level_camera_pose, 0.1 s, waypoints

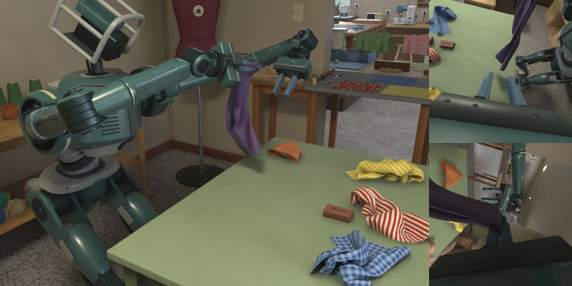R 95 212 1162, 70 20 68, -23 -85 48, 4. L 208 315 1284, -45 70 -55, -78 -1 63, 32. Base. Camera 1362, -1 35 94, 100 2 0
R524553541570520568477415548004 L552579571455570445422499563032 B500500500

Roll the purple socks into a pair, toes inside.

R524554541570520569493406534000 L556584576460574445419500558029
